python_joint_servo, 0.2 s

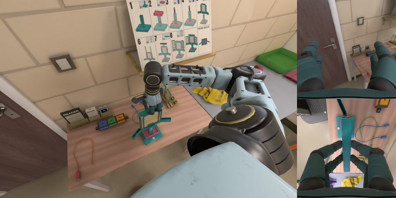R joints 39 73 -47 127 73 -92 60, 376 -281 284, 2 -1 -100, 98 -19 3, 10, tips 19 -13 129, 19 14 130, -19 13 130, -19 -13 129. L joints -10 14 72 123 -73 94 -147, 336 425 477, 84 -54 -7, -54 -83 -16, 112, tips 19 66 131, 19 -66 131, -19 -66 131, -19 66 131. Torso joints 839. Base. Head -39 50. Camera 112 -49 775, 50 -41 -76, -63 -78 0
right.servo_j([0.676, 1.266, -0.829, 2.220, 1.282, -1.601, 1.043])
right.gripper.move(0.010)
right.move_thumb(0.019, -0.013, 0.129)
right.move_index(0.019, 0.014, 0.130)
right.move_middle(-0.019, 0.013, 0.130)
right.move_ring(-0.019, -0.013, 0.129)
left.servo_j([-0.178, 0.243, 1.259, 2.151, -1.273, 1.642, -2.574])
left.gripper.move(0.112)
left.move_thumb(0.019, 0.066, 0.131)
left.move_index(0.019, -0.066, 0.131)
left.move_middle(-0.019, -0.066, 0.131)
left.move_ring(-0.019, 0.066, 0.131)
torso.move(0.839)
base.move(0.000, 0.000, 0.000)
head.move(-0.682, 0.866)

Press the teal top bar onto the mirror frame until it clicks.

right.servo_j([0.672, 1.250, -0.838, 2.207, 1.269, -1.602, 1.042])
right.gripper.move(0.000)
right.move_thumb(0.018, 0.011, 0.116)
right.move_index(0.019, -0.026, 0.100)
right.move_middle(-0.019, -0.024, 0.101)
right.move_ring(-0.019, 0.023, 0.103)
